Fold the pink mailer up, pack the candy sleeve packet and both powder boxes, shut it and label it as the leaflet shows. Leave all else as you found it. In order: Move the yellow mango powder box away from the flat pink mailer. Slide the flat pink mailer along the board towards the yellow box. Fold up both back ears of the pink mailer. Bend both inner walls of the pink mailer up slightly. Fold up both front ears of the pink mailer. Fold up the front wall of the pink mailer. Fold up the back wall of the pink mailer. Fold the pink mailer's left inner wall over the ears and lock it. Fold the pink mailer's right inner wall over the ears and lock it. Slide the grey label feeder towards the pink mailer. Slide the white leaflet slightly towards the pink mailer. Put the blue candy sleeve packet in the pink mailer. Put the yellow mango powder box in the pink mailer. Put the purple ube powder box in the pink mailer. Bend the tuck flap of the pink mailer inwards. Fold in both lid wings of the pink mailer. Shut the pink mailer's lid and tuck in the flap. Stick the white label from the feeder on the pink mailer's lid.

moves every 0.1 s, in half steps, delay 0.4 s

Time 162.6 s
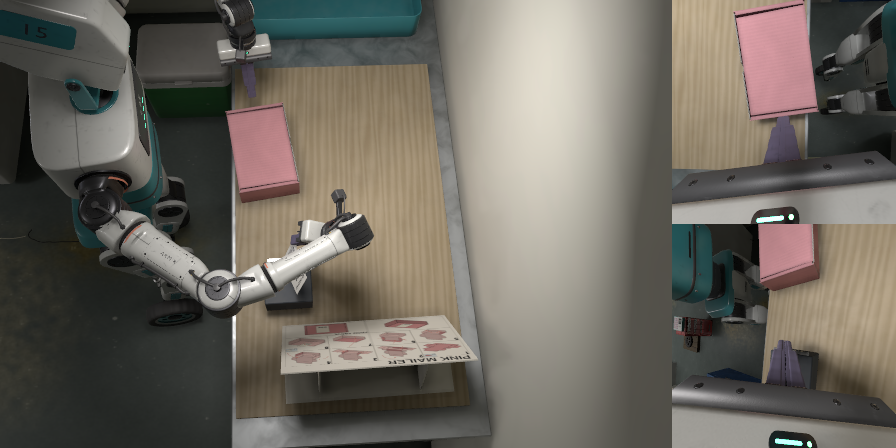C569 R497859377451584523586551495000e462806330 L469867483504597476402500482000e419796558

R480486621513556520500
R481490619516556518500
R484492620518556516500
R488496621519558515500e484510479
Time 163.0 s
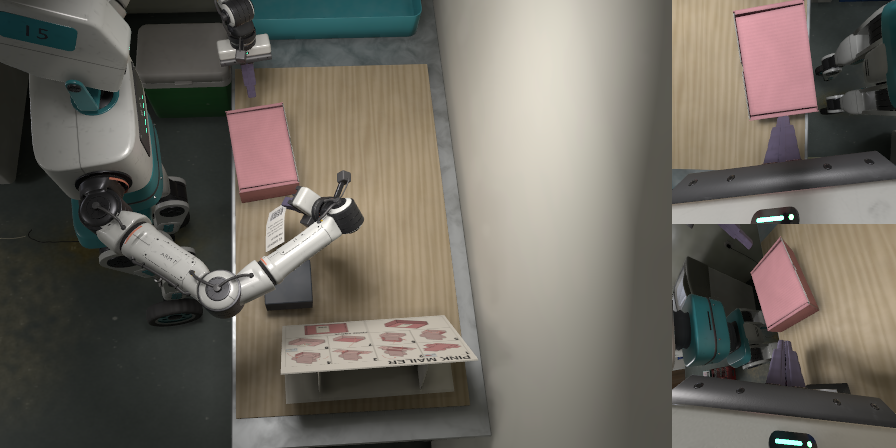C569 R492855402452575546569565467000e462807330 L469867483504597476402500482000e419797558

R491502621521558514500
R496510620522556512500
R502520615522556510500
R504538591518548505500
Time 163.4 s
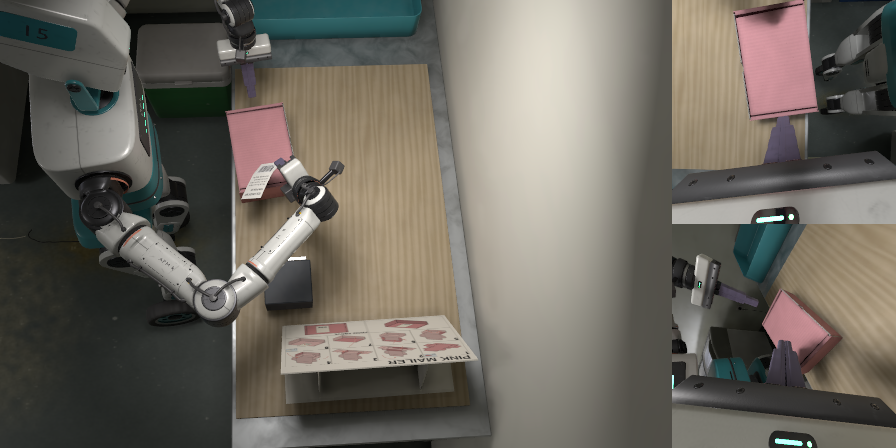C569 R488853428467563570542577451000e460811326 L469867483504597476402500482000e419797558

R503554562515536502500
R503560530511520501500
R501562504504506499500
R502556490
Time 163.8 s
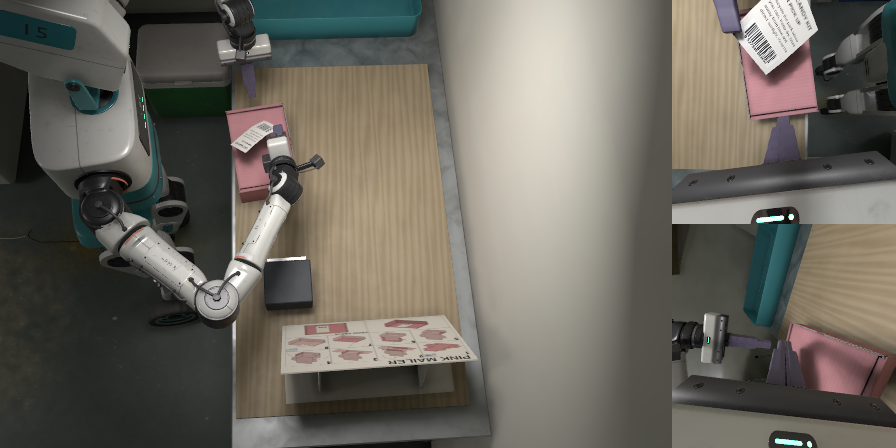C569 R487856453494550587514586452000e460813326 L469867483504597476402500482000e419796558

R502542487
R503524492
hold
R500502500
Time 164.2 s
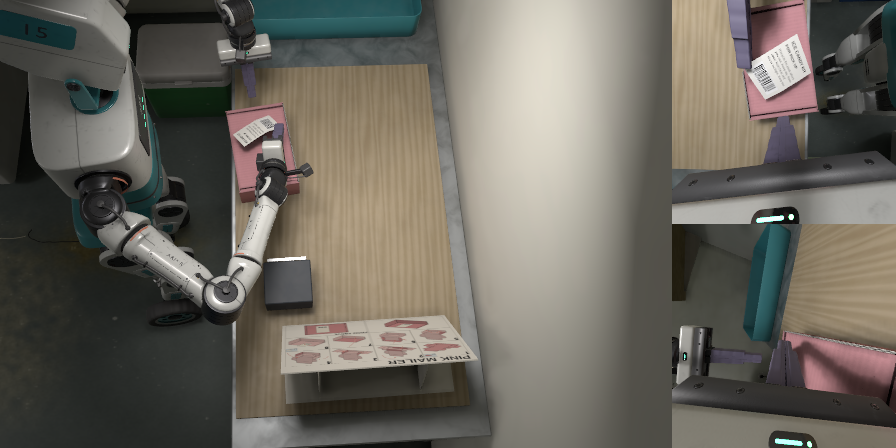C569 R488869458505544589508589455000e462817329 L469867483504597476402500482000e419796558

hold
R499500499500502500500
R500500497500510500500
R499500496500516500500
